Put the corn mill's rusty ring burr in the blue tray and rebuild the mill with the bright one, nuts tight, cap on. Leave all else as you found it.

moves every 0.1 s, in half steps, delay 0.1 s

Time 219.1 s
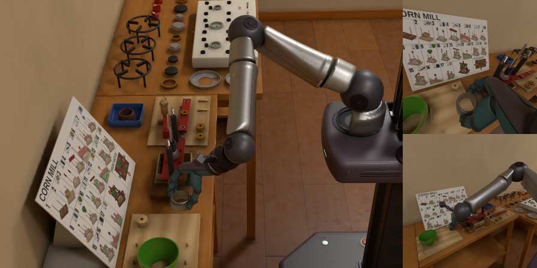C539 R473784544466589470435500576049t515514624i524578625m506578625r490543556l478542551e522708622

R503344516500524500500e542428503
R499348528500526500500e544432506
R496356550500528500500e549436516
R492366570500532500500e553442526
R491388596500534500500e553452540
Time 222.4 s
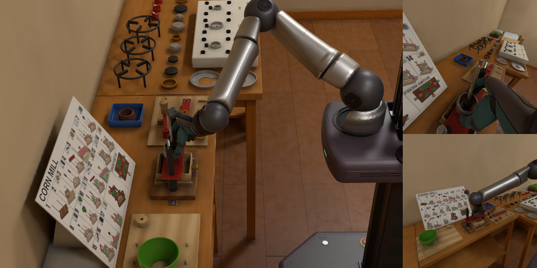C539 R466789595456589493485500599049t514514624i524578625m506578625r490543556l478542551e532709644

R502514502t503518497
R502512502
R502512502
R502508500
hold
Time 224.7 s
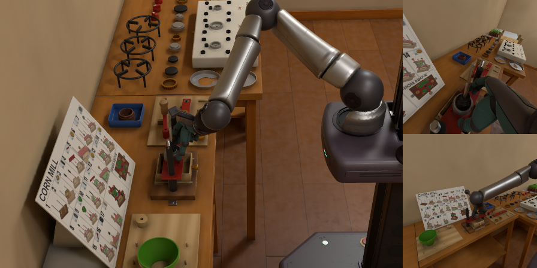C539 R471786595459591492485502599066t515506625i524587625m506587626r490541564l478539558e536706646

R617432480504492500500r500499501e550442508
R613438456508482500500e534448489
R585454425512472500500r500499501e503458464
R549472402516462497500l501500500e472476439
R516488387520456497500e451488422
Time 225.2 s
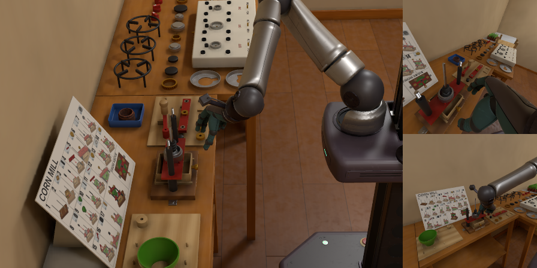C539 R490775590459591492478499598066t515506625i524587625m506587626r490540566l478539559e542697645

R494500380520452497500e443500414
R484506378520450499500e443506410
R478508379520450499500e447510412
R478508379520450499500e451512412
R476508379520450499500e455514413
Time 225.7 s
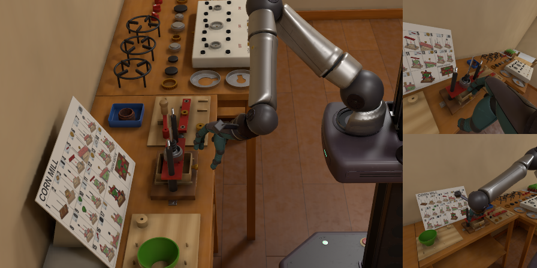C539 R489775565463593492447486583066t515506625i524587625m506587626r490540566l479539559e530697626

R476508377520450499500e461514415
R476508379520450501500e465516417
R476508379518450501500e471516421
R476508379518450499500e473518423
R476510379520450499500e477518425
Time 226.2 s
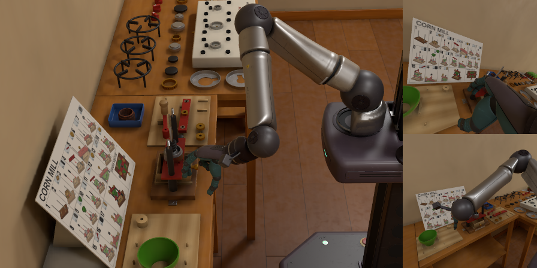C539 R484776541466594493422477559066t515506625i524587625m506587626r490540566l479539559e523700610

R476508379520450499500e479520427
R474510381520450501500e482524429
R474512381518450499500e484526433
R468526389518452499500e484532435
R463540405514460500500e482542443
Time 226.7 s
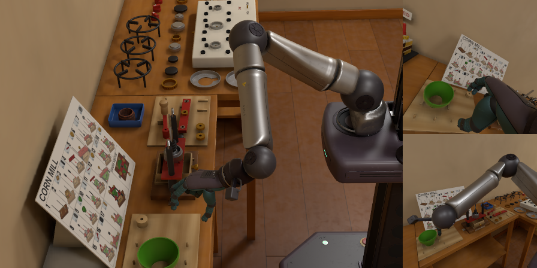C539 R478779517469595495408472527066t515506625i524587625m506587626r490540566l479539559e519705596

R462552431510470502500e480546455
R467552459506482502500
R475540483
R486524494
hold
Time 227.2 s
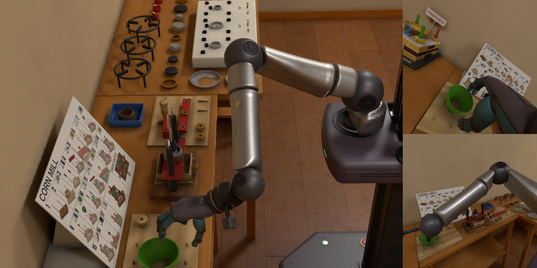C539 R472787506470595496405471509066t515506625i524587625m506587626r490540566l479539559e517711590

hold
hold
hold
R502514502t500505500i500495500m500495500
R504530500
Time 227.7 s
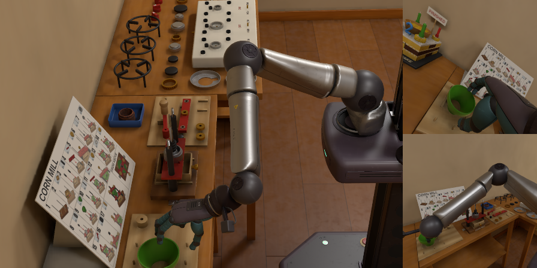C539 R471789506470595496405470509065t515507625i524587625m506587626r490540566l479539559e516712589

R506544498i500495500m500495500
R506550498t500504500i500495500m500495500
R504546498t500504500i500495500m500494500e490532490
R504540500t500504500i500495500m500494500
R502526502t500504500i500495500m500494500
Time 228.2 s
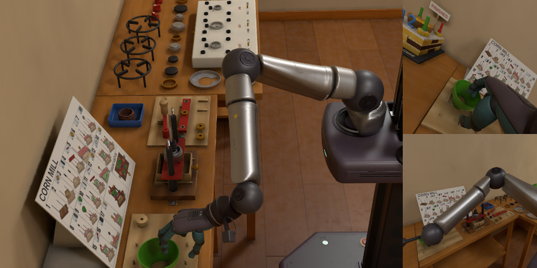C539 R472798505470595496405470509048t515514625i524578625m506577626r490540566l479539559e515717587

Rt500504500i500495500m500494500
Rt500504500i500495500m500494500
Rt500504500i500495500m500494500
Rt500505500i500495500m500494500
Rt499505500i500495500m500494500
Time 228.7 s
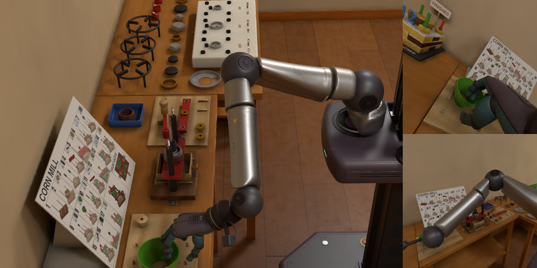C539 R472800505470595496405470509033t516520625i524570625m506567626r490540566l479539559e514718586

Rt499505500i500495500m500494500
Rt500505500i500495500m500494500
Rt500505500i500494500m500494500
Rt500506500i500494500m500494500
Rt500506500i500494500m500494500
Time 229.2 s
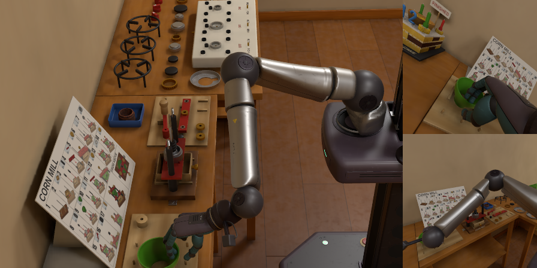C539 R472800505470595496405470509017t515528625i524561626m506558626r490540566l479539559e514718586

Rt500506500i500494500m500494500
Rt500506500i500494500m500498499
Rt500506500i500494500m500500499
Rt500506499i500495499
Rt500503499i499498499m500499499
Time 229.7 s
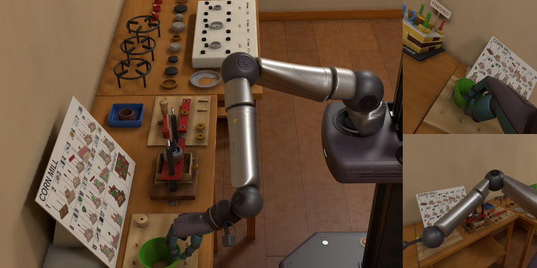C539 R472800505470595496405470509003t515536625i524554626m506554625r490540566l479539559e514718586

Rt501507497i498495498m500496498r500500499
Rt501513495i498493497m500493497r500500497l500500497
Rt502518493i498491496m499492496
Rt502517494m499493497r500500497l501500497
Rr500500497l501501497
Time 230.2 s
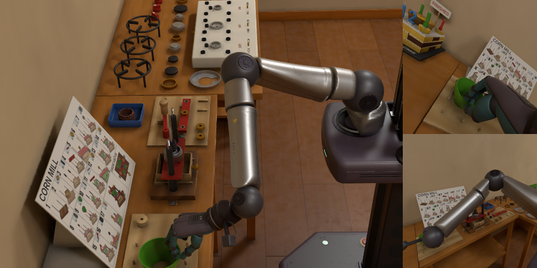C539 R472800505470595496405470509000t515537624i524553625m506553625r490540563l479539557e514718586

R502494502r500500497
R502474502r500500497l500500498
R502450502r500500497l500500498
R502422502500500502500
R502400502500500504500e519448517
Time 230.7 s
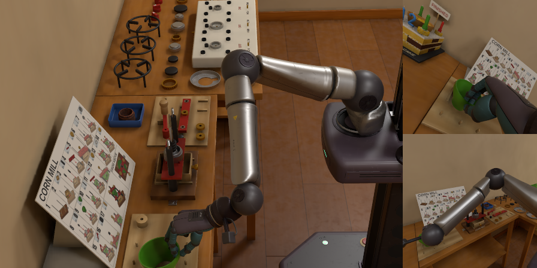C539 R472796505470595496405470509000t515538624i524553625m506553625r491540559l479540553e515717587

R504378502500500508500t502515495i498491497m500492496r499501498l500501498e523440523
R504364504500500510500
R504356512500500512500
R507356522500500512500m499491495r500502499l500501499e539424531
R507358536500502512500e543426541
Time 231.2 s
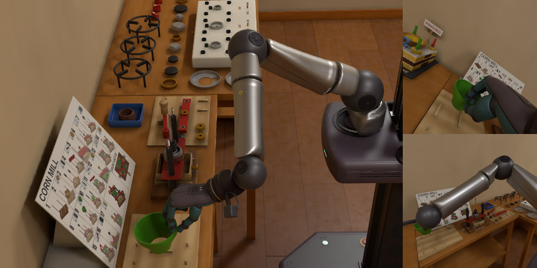C539 R472772506465594496407466509000t515538624i524553626m507553625r490541557l478541551e520705591

R508362552502504512500e546428550
R508372570502506512500e552430562
R509384586502508510500e557432572
R510400604500510508500e563436584
R510416618500510506500e567442592
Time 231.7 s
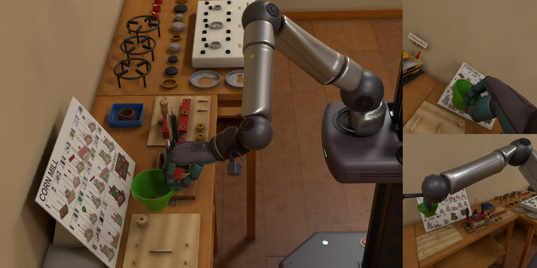C539 R473746520458591499410459512000t515538624i524553626m507553625r490542556l478542551e531688605

R510434628500512506500e571450598
R513450636500512504500e575458597
R513466640502512504500e577466599
R513476644502512502500e579474599
R511482646502514502500e579482597
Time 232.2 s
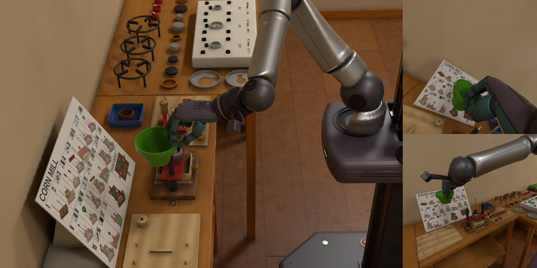C539 R474736545456590502412456519000t515538624i524553626m507553625r490542556l478542551e546680624

R511486646500514500500e581490597
R511488646500514500500e583498595
R511490648500514500500e585506593
R511494646500514500500e585514591
R511504642500512500500e579522585
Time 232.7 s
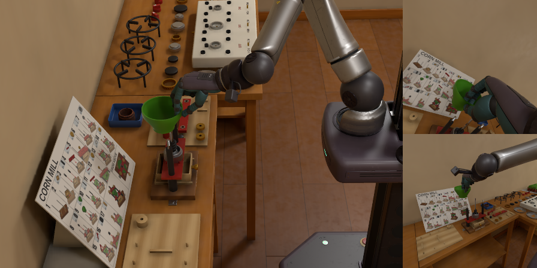C539 R476734570456590506414456526000t515538624i524553626m507553625r490542556l478542551e558679639

R510536618500510502500e556526568
R509570590500508502500e526528549
R506594554e493528526
R505604526e466528511
R504608510e450530502
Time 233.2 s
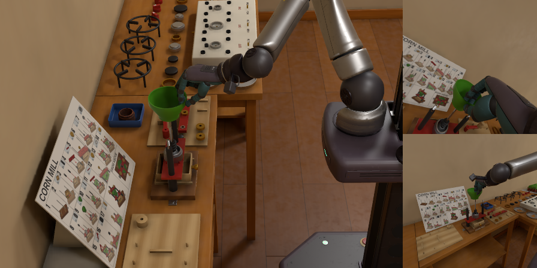C539 R477747590456590508416456531000t515538624i524553626m507553625r490542556l478542551e567685652

R504608502e438534498
R504606500t503515495m499491495e434540498
R504598500e436544498
R504584498
R504564500
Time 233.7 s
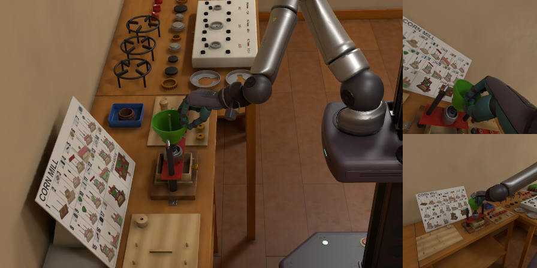C539 R477765591456589508416456531000t515537624i524553626m507553625r490542556l478542551e557690652

R502540500
R502520500
hold
hold
hold
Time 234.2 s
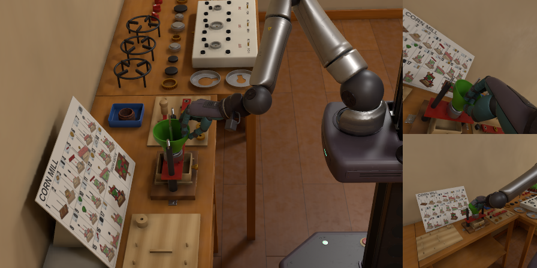C539 R477772591456589508416456531000t516537624i524553626m507553625r490542556l478542551e551695652

hold
Rl501499503
hold
hold
Rr500501499l501499502
hold
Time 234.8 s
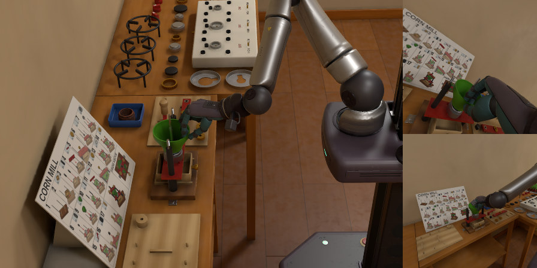C539 R477772590456590508416456531000t516537624i524553626m507553625r490543556l479540555e551695652

Rl501499502
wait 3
R504504502
R504510502
R504514502
R502514500
R502514500
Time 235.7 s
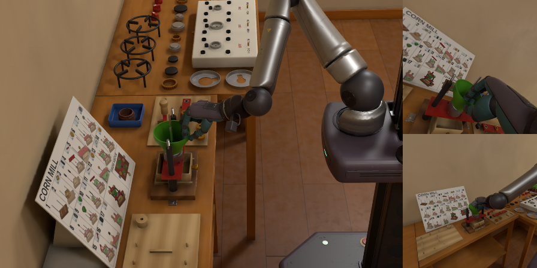C539 R477774591456590508416456531000t516537624i524553626m507553625r490543556l479539555e550696652

R502512500
R500510500500500498500
R498508500500500494500
R498506500
hold
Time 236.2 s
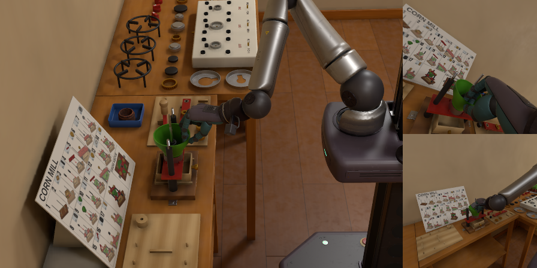C539 R477776591458590508415458531000t516537624i524553626m507553625r490543556l479539555e549697652

hold
hold
hold
Rt501508498i499496499m499495498l500499501
Rt500499500i500499500m500499500l500500501
Rt500498500i500502500m500502500l500501500
